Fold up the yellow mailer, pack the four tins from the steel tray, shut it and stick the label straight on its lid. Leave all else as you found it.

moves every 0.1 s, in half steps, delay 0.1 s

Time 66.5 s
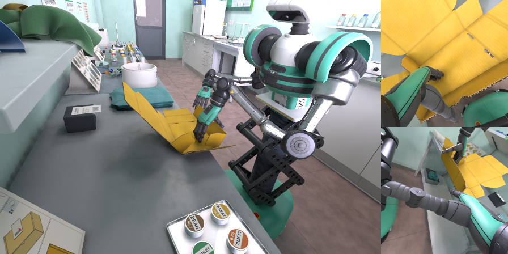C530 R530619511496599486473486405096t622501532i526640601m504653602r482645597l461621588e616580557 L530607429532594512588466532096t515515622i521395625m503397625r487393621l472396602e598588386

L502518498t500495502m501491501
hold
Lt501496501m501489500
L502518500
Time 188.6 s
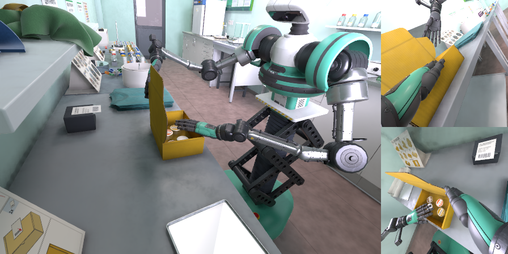C530 R479568463574543448433550446030t556604575i527644596m504653602r482645597l460623585e531565531 L513615422455587522575550457030t555396575i527357597m504347602r482355597l460377585e631589373

R566504490492510501500i500501499m500501499
R562504471492508501500i500499500
R553506458492508501500i500499501m501500500 Li501500500
R541506446492508501500i501498502m501498502
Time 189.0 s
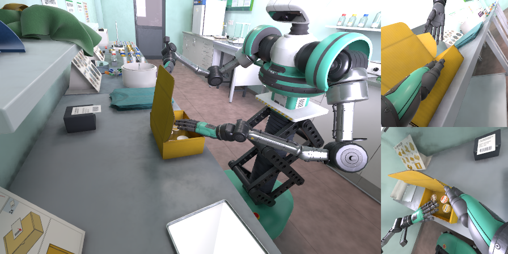C530 R492568461568541440427546449033t556604575i526647593m503657598r482645598l460623585e542575539 L513615423455587522575550457030t555396575i527357597m504347602r482355597l460377585e631589373

R530506439492508501500i501496504
R516504437492508501500m501498502
R505502438492506501500i502496505m500498502 L502520502
R493504439492506501500i503495506
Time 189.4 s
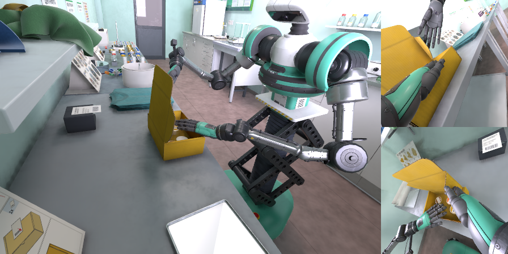C530 R497569450563539432423543453031t556604575i525647592m504654601r482645598l460623585e547580537 L513615422455587521575550457030t555396575i527357597m504347602r482355597l460377585e631589373

R479504441494506501500
R468506448496506502500i503495505
R465506457496504502500i502497504
R477506473
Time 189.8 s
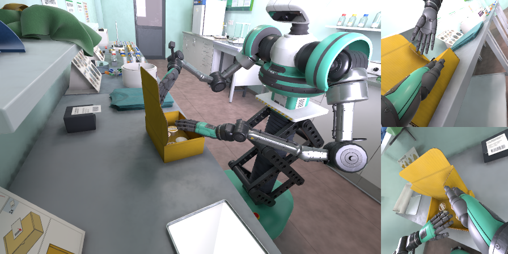C530 R492569439559537428420540455028t556604575i527642598m504653602r482645598l460623585e545581531 L513615422455587521576550457030t555396575i527357597m504347602r482355597l460377585e631589373

Ri500499502 Li500501500
R496502498i499501499
Ri498502497
Li500499499
